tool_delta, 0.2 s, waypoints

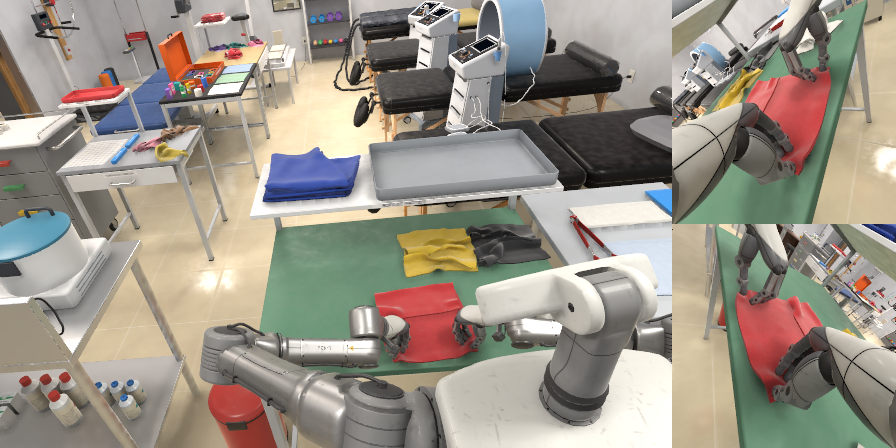R 272 1010 814, 0 100 0, -75 0 67, 14, tips 16 35 134, 25 66 135, 6 64 135, -11 62 132. L 72 1010 799, 0 100 0, -65 0 -76, 13, tips 16 -35 135, 25 -64 135, 7 -64 135, -11 -64 131. Base. Camera 1028, -6 57 82, 99 10 0

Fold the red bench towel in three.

R500503503500500500492t501505500i500496500m500497500r500494500 L500498503500500500491t501495500i500505500m500504501r500505500 B500500500
